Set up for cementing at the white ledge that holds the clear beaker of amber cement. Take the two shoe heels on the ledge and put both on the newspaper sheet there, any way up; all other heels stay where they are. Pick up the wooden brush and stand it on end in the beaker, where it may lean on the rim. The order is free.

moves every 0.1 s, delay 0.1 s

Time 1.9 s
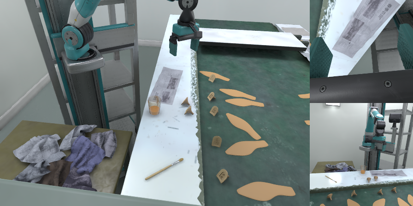C537 R530589464500600500413500451094e460507479

hold
R500504500
R500509500500499500500
R500520500500495500500
R500530501500490500484
R501539501500486500500
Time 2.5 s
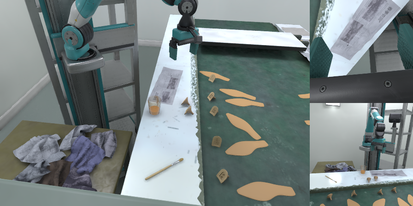C537 R530595464500600500415500447084e462508479

R501543501500483500487
R500545501500482500500
R500544501500482500494
R500546501500482500500
R501544500500482499500
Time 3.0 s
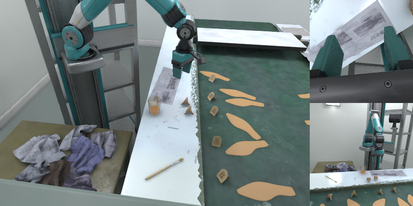C537 R530619464499600500436500423059e472516477

R500541500500486499500
R500537500500492500500
R500528501500496500500
R500518501
R500509500
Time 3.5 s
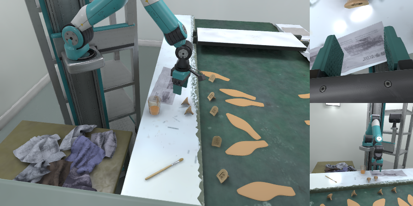C537 R530638464500600500452500412059e482527475

R500503500
hold
hold
R501501500
R504504498
R508508496
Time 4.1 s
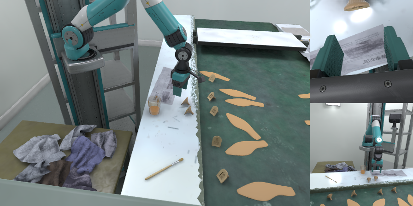C537 R531640464500600500452500413059e483528475

R512516494500499500500
R513522493500498500500
R510523495
R506519497
R503514499
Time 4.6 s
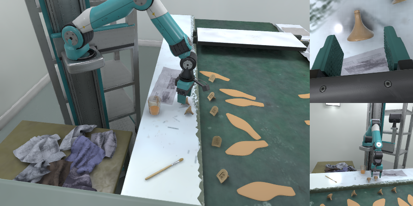C537 R536650462500600500453500412059e488537473

R501509499
R500504500
hold
hold
R500500500500500500468
hold
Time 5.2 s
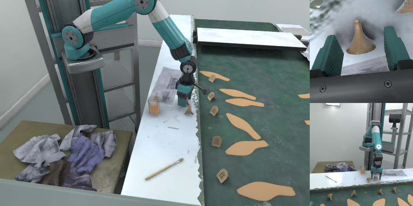C537 R536653461500600500453500412059e490541472

hold
hold
hold
hold
R499493501500500500509
R498486504
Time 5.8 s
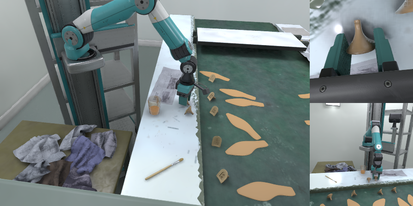C537 R536653461500600500453500412034e490541472

R495478516
R492475528
R488479540
R485486547
R484492551
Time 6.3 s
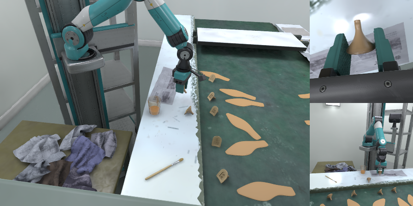C537 R532642475500600500453500412035e486531479

R484496552
R484499551
R484500551
R484502552
R484504549
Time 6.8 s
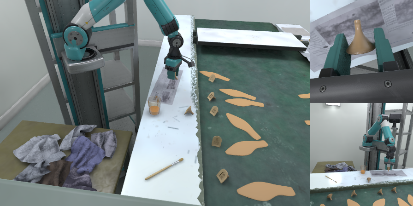C537 R523641503500600500453500412035e482525496

R487506541
R493505522
R498502508
R500500501500500500500
hold
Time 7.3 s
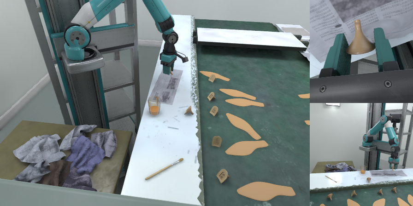C537 R519643517500600500453500412035e480526507

hold
R499507502501500503500
R498515505503500505500
R498518506503500506500
R498516506503500504500
R498514505
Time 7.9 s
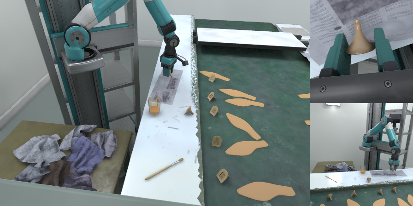C537 R518648519494600503453500412035e484530507

R499510503500500501500
R500506502
R500504501500500500524
hold
hold
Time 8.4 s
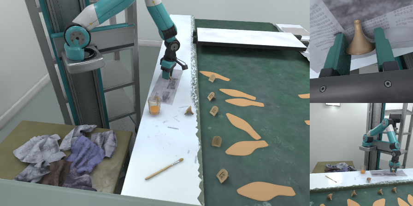C537 R518653520492600504453500412043e486534508

hold
hold
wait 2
R500493500
R500484500
R500472500
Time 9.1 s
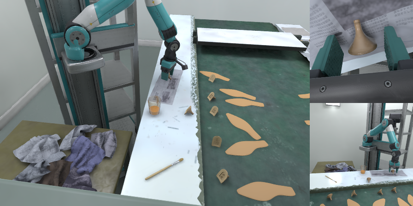C537 R518652520492600504453500412059e486533508

R500465498
R502468490500499500500
R504480478
R507490463499498499500
R509497453499498498500
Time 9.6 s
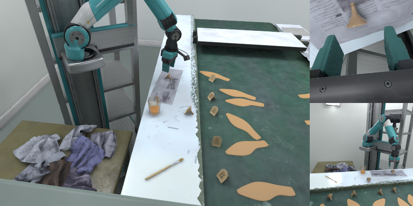C537 R519637516492600504454500411059e479523504

R510501447499497498500
R510502445499497498500
R511503445499497498500
R511503446499497498503
R511504445499497498500
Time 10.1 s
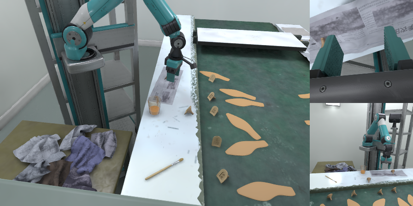C537 R524637488496600502459500409059e481524488

R510504446499497498500
R510504446499497498500
R509503447499498498500
R509503453499498499500
R507503462499499499500
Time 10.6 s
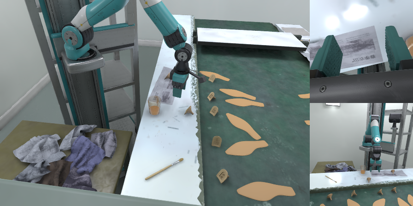C537 R529639458499600501464501407062e482529471

R505503473
R503501482
R502500493
hold
hold
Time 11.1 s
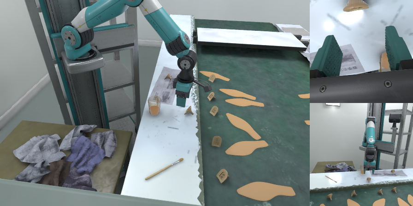C537 R532640445500600500464500407062e483532464

R504504499
R509509498
R513517496
R515522496
R511523497
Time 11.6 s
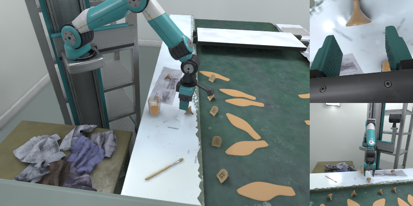C537 R536645444500600500464500407062e485537463

R506520498
R503513499
R501508500
R500504500
hold
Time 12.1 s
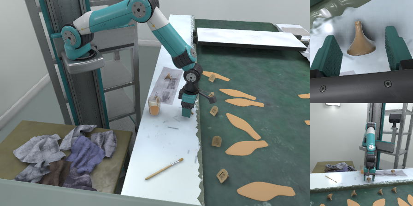C537 R539653443500600500464500407062e489545462

hold
R500499500500500500465
hold
hold
hold
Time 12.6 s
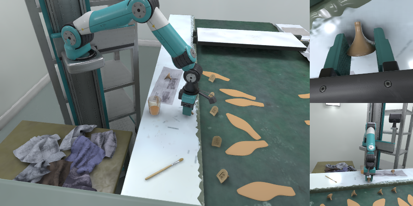C537 R539653443500600500464500407035e489545462

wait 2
R499493501500500500509
R498486504
R493477515
R487474527
R481477539
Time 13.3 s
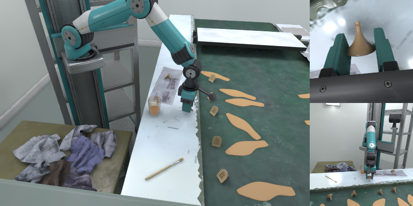C537 R537648446500600500464500407035e487540464

R477486546
R476493548
R475498550
R475501549
R475504549
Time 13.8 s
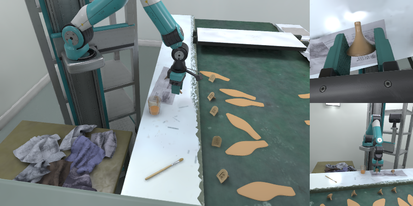C537 R525641470500600500464500407035e482526478

R479507542
R483510535
R489510522
R494509511
R498506503
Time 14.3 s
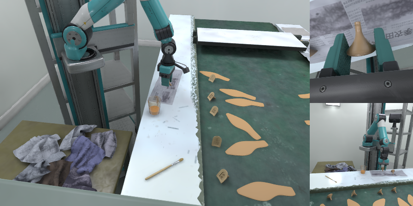C537 R515645490500600500464500407035e481524490

hold
hold
hold
R500505500
R500510500
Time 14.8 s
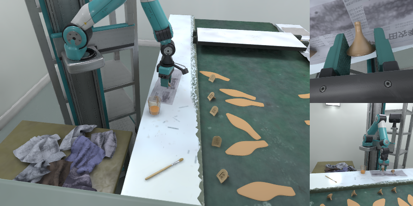C537 R515646491500600500464500407035e482525491

R500513500
R500513500
R501510500
R500507500
R500504500
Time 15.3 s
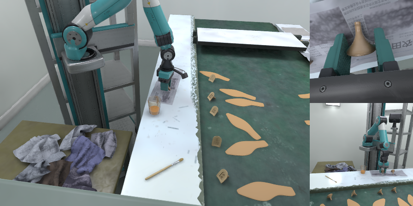C537 R515653491500600500464500407035e486530491

R500502500500500500523
hold
hold
hold
hold
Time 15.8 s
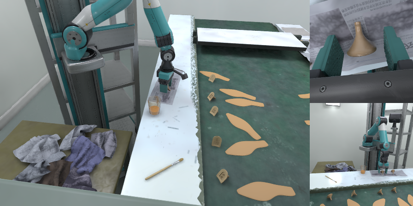C537 R515653491500600500464500407058e486531491

hold
R500494500
R500486500
R500473500
R500462500
R499454497
R498454491500499500500
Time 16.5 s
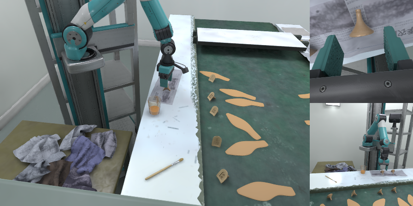C537 R515643491500600500464500407058e480523491

R496466475500497500500
R493477459500496500500
R491487451500493501500
R491491450499491501500
R492494448499490500500
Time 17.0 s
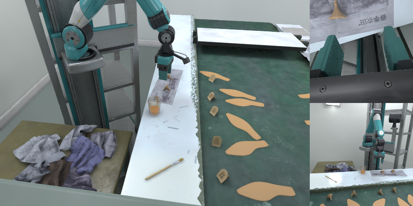C537 R512626476500600500471500404058e468512482

R491496448500489500497
R490497448500489500500
R491498449500489500500
R491498448500489500500
R491499449499489500496
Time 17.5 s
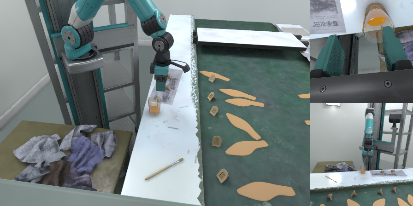C537 R507624447500600500491500400055e464512467

R491499450499489500500
R491500448500489500500
R491500449500489500500
R491500448499489500495
R491501448499489500500
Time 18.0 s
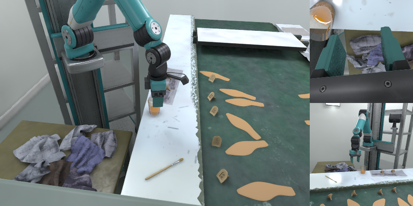C537 R502623420500600501511501401051e460516453

R491502449500489500500
R491503449500489500500
R490504448499489500500
R491506450499489500500
R491507450500489500497
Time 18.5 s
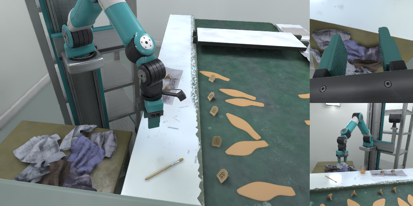C537 R497625392500600500532500405046e458525438

R491510450500489500500
R491513449499490500500
R492518453499491500500
R493522457499493500500
R494526466500495500500
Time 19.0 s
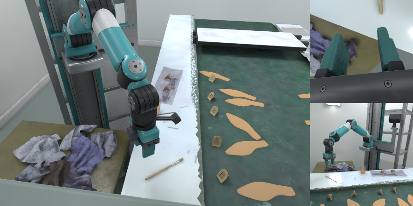C537 R492631365500600500550500413043e456543423

R496526478
R499521489
R500514495499500500500
R500506499
R500503500
